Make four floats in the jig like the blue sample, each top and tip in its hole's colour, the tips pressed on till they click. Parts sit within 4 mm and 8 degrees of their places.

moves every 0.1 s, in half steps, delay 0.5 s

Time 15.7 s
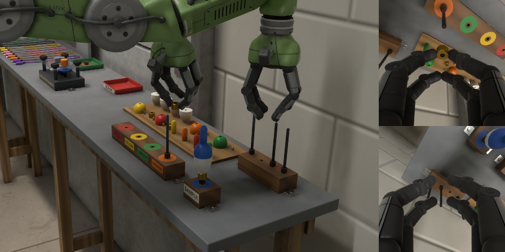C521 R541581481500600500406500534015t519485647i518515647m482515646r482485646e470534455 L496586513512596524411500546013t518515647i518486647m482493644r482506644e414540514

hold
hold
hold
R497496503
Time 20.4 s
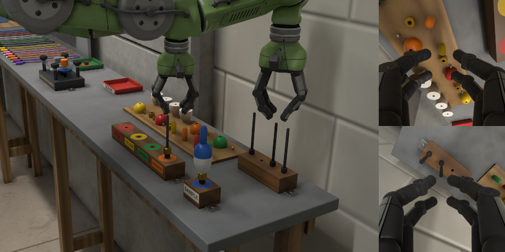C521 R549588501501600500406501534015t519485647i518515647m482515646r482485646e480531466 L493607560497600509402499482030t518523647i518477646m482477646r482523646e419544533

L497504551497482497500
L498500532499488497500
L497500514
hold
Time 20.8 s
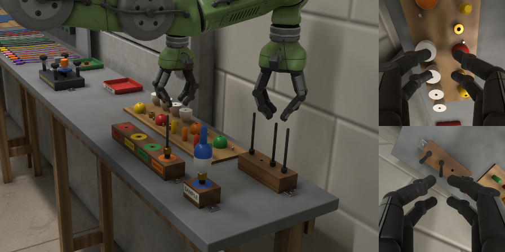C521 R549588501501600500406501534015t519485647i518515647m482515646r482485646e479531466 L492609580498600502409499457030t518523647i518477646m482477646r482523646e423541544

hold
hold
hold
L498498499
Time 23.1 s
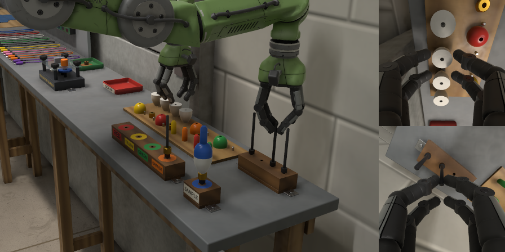C521 R549595501501600500406501534003t519491647i518510647m482509647r482490647e479534465 L492610590500600500416500446030t518523647i518477646m482477646r482523646e425538551

R496442499
R489420500
R479412505
R446434518
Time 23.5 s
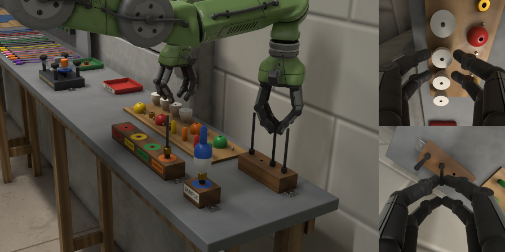C521 R549595501501600500406501534002t519491647i518509647m482506646r482493646e479534465 L492610590500600500416500446030t518523647i518477646m482477646r482523646e425538551

R413468530499500502500
R396494536e435514501 Le506500502
R393504538
R394512536
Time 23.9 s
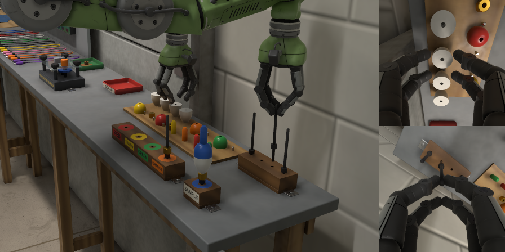C521 R548583501501600500406501534002t519492647i518509647m482506646r482493646e479531465 L492610590500600500416500446030t518523647i518477646m482477646r482523646e425538551

R394516536
R396518536
R396520536
R396520536
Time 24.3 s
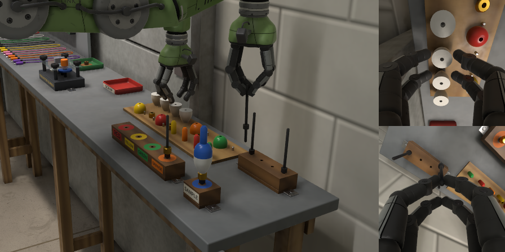C521 R534577506501600500406501534002t519491647i518509647m482506646r482493646e469531465 L492610590500600500416500446030t518523647i518477646m482477646r482523646e425539551

R398520535 Le507488505
R409520531
R424518524
R446512518
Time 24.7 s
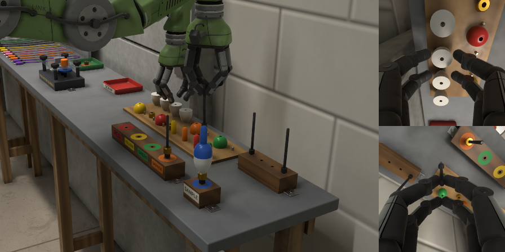C521 R512579513501600500406501534002t519491647i518509647m482506646r482493646e455536463 L492610590500600500416500446030t518523647i518477646m482477646r482523646e425539551

R466506510
R481504503
hold
hold
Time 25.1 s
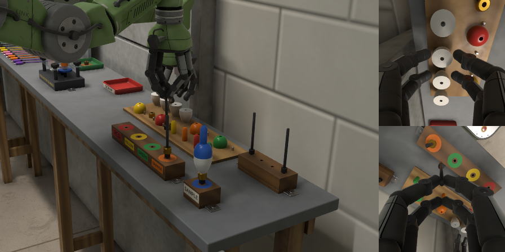C521 R489584521501600500406501534002t519491647i518509647m482506646r482493646e445541461 L492610590500600500416500447030t518523647i518477646m482477646r482523646e426538552

hold
hold
R498500499 L499510497
R497502501 L499524497
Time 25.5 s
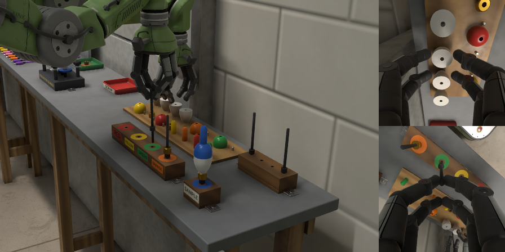C521 R483586523501600500406501534002t519491647i518509647m482506646r482493646e441543461 L492610590500600500416500446030t518523647i518477646m482477646r482523646e426538552

R497502501 L499528497
R497504501 L498524499t500496499i500502500m500502500r500498500
R498506499 L498518499t500491499i500508500m500508500r500492500
R498510499 L498512499t500489500i500511500m500511500r500489500
R498512499 L498504499t500498499i500503499m500503499r500497499
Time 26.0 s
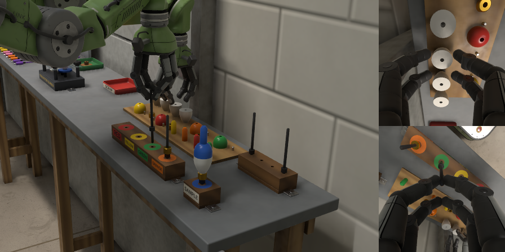C521 R483586523500600500406500534002t519491647i518509647m482506646r482493646e441543461 L492612590500600500416500446030t518523647i518477646m482477646r482523646e426538552

R498514499 Lt500498499i500504498m500504498r500496498
R499510497
R499504497 Lt500495499i500505499m500505499r500494499
Lt500496500i500503500m500504500r500496500
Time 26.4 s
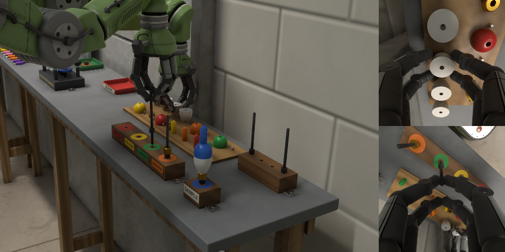C521 R483587524500600500406500534002t519491647i518509647m482506646r482493646e441544461 L492616590500600500416500446024t518519646i518479646m482479646r482521646e426539552

hold
R498500499 Lt500497499m500504499r500496499
R501510498 Li500504498m500505498
R501522498t500505498i500493497m500495498r500504498 Lt500496498i500505498r500495498
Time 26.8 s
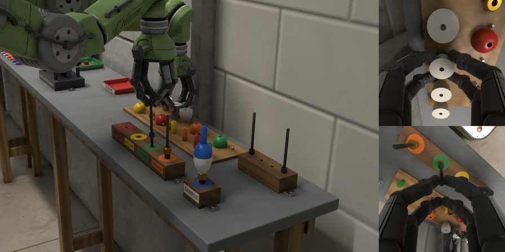C521 R483590523500600500406500534002t519491647i518509647m482506646r482493646e441545461 L492617590500600500416500446015t519516646i518484645m482484645r482516646e426539552

R501524498t500502499i500498499m500498499r500501499
R501518498t500499500i500501500m500501500r500499500 Li500504499
R501510498t500498500i500501500m500502500r500499500
R499504497t500498500i500502500m500502500r500498500
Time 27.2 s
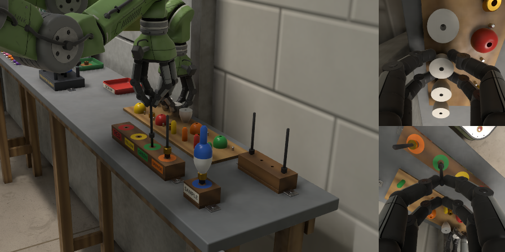C521 R483590524500600500406500534002t519491647i518509647m482506646r482493646e441545461 L492617590500600500416500446015t519515646i518484646m482484646r482515646e426539552

R499502497t500498500i500502500m500503500r500497500
R499498497t500495500i500506500m500506500r500494500
R498476499i500505499m500507500r500494500
R501450498i500503499 L499494497
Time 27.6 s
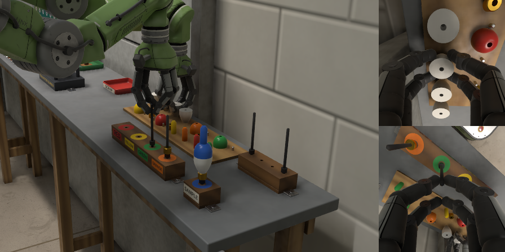C521 R483595523500600500406500534004t519490647i518510648m482507646r482492646e441547460 L492617590500600500416500446014t519514646i518484646m482484646r482515646e426539552

R514430491 L499472497
R535426482 L498446493t499497499i500503499m500504499r500497499
R558442471 L496436466500502500500
R577462462 L494442433499506502500
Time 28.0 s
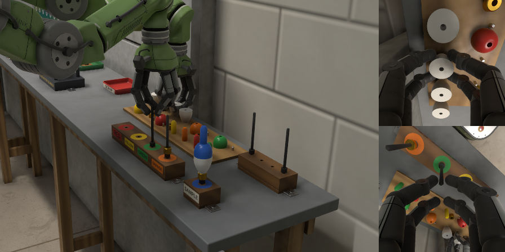C521 R483595523500600500406500534009t519488647i518513648m482510646r482490646e441548460 L492617590500600500416500446014t519514646i518484646m482484646r482515646e426539552

R588480457 L494450410499508502500i501504499r501496499
R590490456 L496456400500508500500i501505498m501506498
R590498456 L496464395500510500500
R590500458 L494466395499510502500t500496498
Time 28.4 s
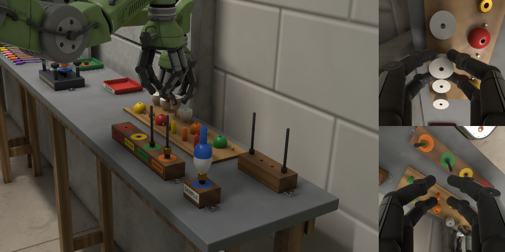C521 R487583522500600500406500534015t519484647i518516647m482515646r482485646e443541461 L492612590500600500416500446014t519514646i518484646m482484646r482515646e425539551

R590506458 L494466395499508502500i501504499r501495498
R589510460 L494466395497508501500
R589512460 L494468395497510501500
R590514458 L493468396499510502500
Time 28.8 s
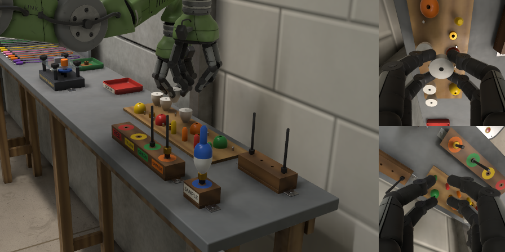C521 R507577513500600500406500534015t519484647i518516647m482515646r482485646e451536462 L492600571501600501413501452014t519514646i518484646m482484646r482515646e421541542

R588518457 L492468394499510502500
R584522460 L492470394499508502500
R573522466 L493470396498508499500
R560522474 L494470399498508499500
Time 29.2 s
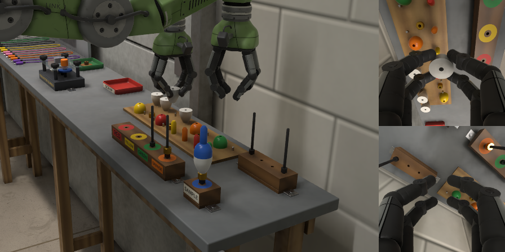C521 R527579505499600500406499534015t519484647i518516647m482515646r482485646e463534463 L491593549500600500410501457014t519514646i518484646m482484646r482515646e417542533

R539520483 L493472409499508502500
R521518491 L493476424499508502500t499498499i501503499m501504499r501497499
R507510498 L493484446i501503499m501504499r501497499
R499502502 L494488466498502499500i501503499m501504499r501497499
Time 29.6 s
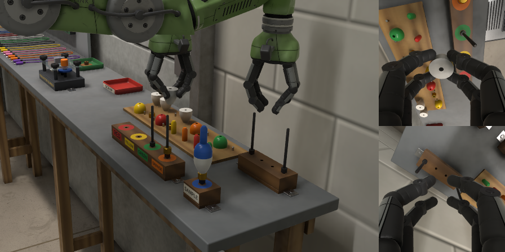C521 R544583497499600500406499534015t519484647i518516647m482515646r482485646e476532463 L491587530500600501407500463014t519514646i518484646m482484646r482515646e416541524

L496494483498502499500i501503500m501504499r501497499
hold
R496498500
hold
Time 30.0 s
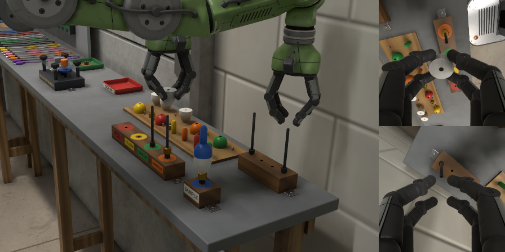C521 R554588493500600500406500534015t519484647i518516647m482515646r482485646e483530463 L491581509499600501405500469015t519515646i518484646m482484646r482515646e416539517

R496500499
R496512500 L497504497
R496524500 L498508493
R496528500 L498512493
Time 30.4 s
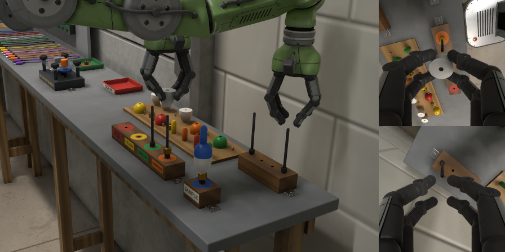C521 R554588493500600500406500534015t519484647i518516647m482515646r482485646e483531463 L490580506500600500405500470015t518515646i518484646m482484646r482515646e417538516

R496524500t500504499i500497500m500498500r500502500 L500512496
R497518501t500506499i500495500m500496500r500504500 L498512499
R497512501t500505500 L496512500
Rt500504500i500495500m500496500r500504500 L496514500
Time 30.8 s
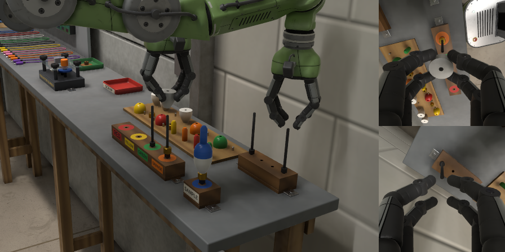C521 R554590493500600500406500534015t519484647i518516647m482515646r482485646e483531463 L491581505500600500405500470015t518515646i518484647m482484646r482515646e417539516

Rt500504500i500495500m500496500r500504500 L496516500
Rt500505500i500495500m500496500r500504500 L497508501
Rt499500500i500500499m500496500r500504500
Ri500500499m500496500r500504500
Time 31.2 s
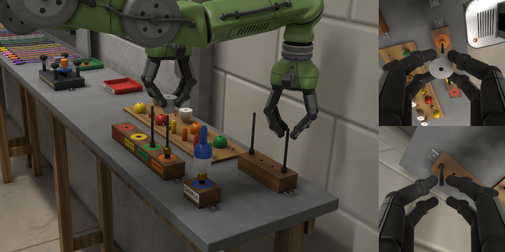C521 R554595493500600500406500534010t519488646i518514647m482514646r482486646e482533463 L491584504500600500405500470015t518515646i518484647m482484646r482515646e417540515

Rt500503499i500496499m500499500r500501500
Rt500507497i500490497m500495497r500505497 L497504501
L497526501
L496548500
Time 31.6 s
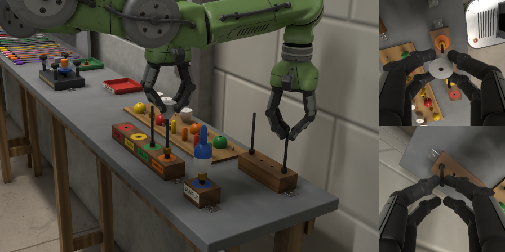C521 R554595493500600500406500534003t519491647i518510648m482509646r482492646e482534463 L491587504500600500405500470015t518515646i518484647m482484646r482515646e417542515

L496566500
L497568501t500498500m500504499r500498500
L497550503t500499500i500501500m500501500r500499500
L496526500t500501500i500499500m500499500r500501500
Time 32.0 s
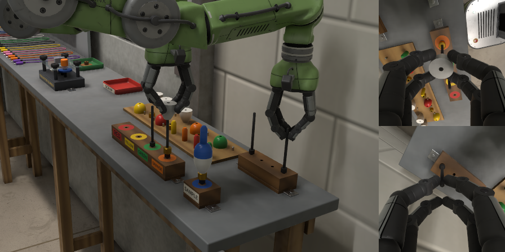C521 R554595493500600500406500534002t518492647i518510647m482507646r482494646e482534463 L491588504500600500405500470015t518515646i518484647m482484646r482515646e417542515

L496510500i500498500m500498500
L496504500t500502500i500498500m500498500r500502500
L497502501t500503500i500497500m500497500r500503500
R496494500 L497498501t500506500i500494500m500495500r500506500
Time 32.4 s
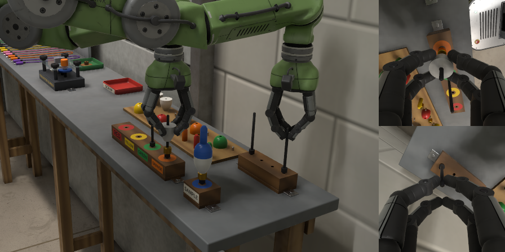C521 R554595493500600500406500534002t518492647i518510647m482506645r482494645e482534463 L491601504499600500405499470015t518515646i518484647m482484646r482515646e415548516

R498472499 L497474501i500495500
R498446499 L497444503t500501500i500499500m500499500r500501500
R495420502 L495422513500506500500m500501500
R484410507 L490418531500512500500r500499500
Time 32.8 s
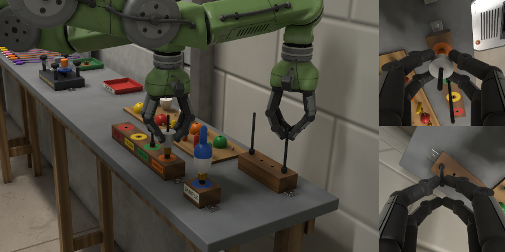C521 R554595493500600500406500534002t518492647i518510647m482506645r482494645e482534463 L491604504500600500405500470019t518517646i518482647m482482647r482517646e415549516

R461420523 L483434560500518500500
R436444542 L477458587499524502500
R418470556i499491496 L473480603499526502500t500500501
R412484560i499491496 L474492606502526501500
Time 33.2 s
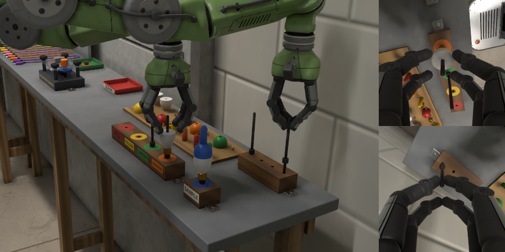C521 R554588493500600500406500534002t518492647i518510647m482506645r482494645e483532463 L491596505500600500404500470027t518521646i518478647m482478647r482521646e415548516

R412496560i499491496 L474500606502524501500
R413502558t501506498i499491496 L476502605502524501500
R413508558i499491496 L476506605502524501500
R411510558i498491496 L474510604502526501500
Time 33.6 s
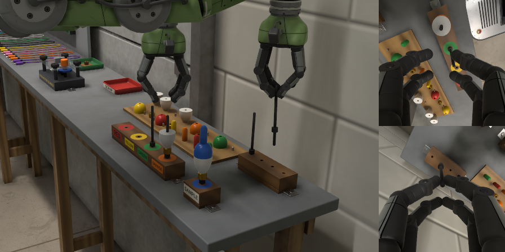C521 R547575497501600500406501534002t518492647i518510647m482506645r482494645e478528464 L488585516500600500402500482025t518520646i518479647m482479647r482520646e413543520

R413510558i498491497 L475510602502526501500
R413512558i498491497 L475512602502524501500
R413512558i498491497 L474514604502524501500
R413514558i499491497 L475514602500524500500
